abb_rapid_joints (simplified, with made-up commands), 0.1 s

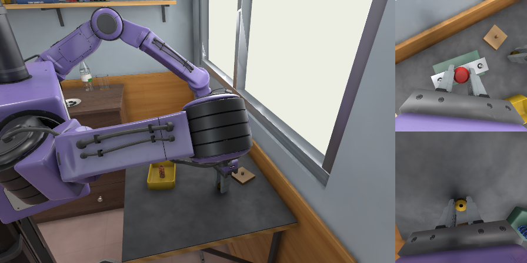R joints 108 34 50 99 82 70 -143, 499 -165 17, 0 0 -100, -1 100 0, 26. L joints 129 -10 17 79 21 -37 143, 606 17 101, 22 -30 -93, -82 -58 0, 33. Torso joints 715. Base. Camera 143 -639 558, 43 75 -50, 86 -50 -2
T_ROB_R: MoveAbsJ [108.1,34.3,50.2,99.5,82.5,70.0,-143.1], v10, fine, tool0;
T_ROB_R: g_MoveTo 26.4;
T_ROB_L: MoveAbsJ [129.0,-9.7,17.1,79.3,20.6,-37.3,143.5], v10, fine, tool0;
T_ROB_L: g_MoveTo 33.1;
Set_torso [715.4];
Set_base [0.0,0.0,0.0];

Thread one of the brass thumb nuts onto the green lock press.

T_ROB_R: MoveAbsJ [108.0,34.3,50.2,99.4,82.5,70.0,-143.1], v10, fine, tool0;
T_ROB_R: g_MoveTo 14.5;
T_ROB_L: MoveAbsJ [128.8,-9.7,17.0,79.2,20.6,-37.2,143.4], v10, fine, tool0;
T_ROB_L: g_MoveTo 48.1;
Set_base [0.2,0.0,0.0];
